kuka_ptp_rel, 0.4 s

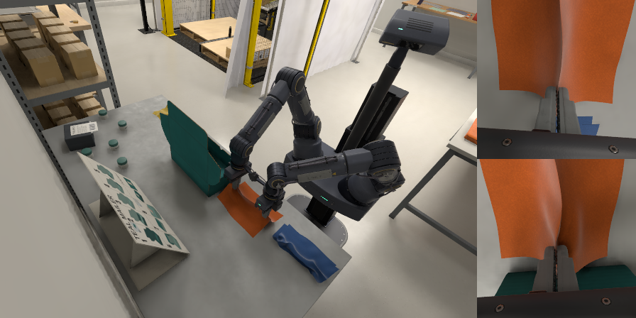R joints -17 37 -19 89 -10 57 -83, 515 -204 57, 0 0 -100, 100 0 0, 2. L joints -22 53 11 74 -29 67 -46, 518 -25 58, 0 0 -100, -100 0 0, 2. Torso joints 426. Base. Camera 1037 265 885, -53 -49 -69, -74 67 10

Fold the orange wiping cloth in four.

R: PTP_REL {A1 -1.34, A2 -3.06, A3 0.46, A4 -4.83, A5 -0.41, A6 8.13, A7 0.06}
R: GRIP(0.0)
L: PTP_REL {A1 -1.06, A2 -2.66, A3 0.91, A4 -4.65, A5 1.35, A6 7.15, A7 -1.74}
L: GRIP(0.0)
